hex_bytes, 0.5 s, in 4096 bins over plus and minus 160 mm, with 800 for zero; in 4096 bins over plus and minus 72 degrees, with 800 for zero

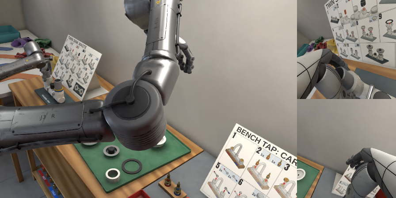R 79 353 770, 0 100 0, 89 0 47, 104, tips 9 -10 133, 25 112 135, 7 113 135, -11 113 131. L -566 733 1434, -1 100 0, 5 0 -100, 50, tips 13 -16 134, 25 -82 135, 7 -82 135, -11 -44 68. Base. Camera 843, 3 51 86, 100 -5 0

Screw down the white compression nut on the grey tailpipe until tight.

8008008008008008000008008008008008008008008008008008008008058088167EC805E4EAAB7FD7F380180480E8047FF8147FD8007F27B9800800800
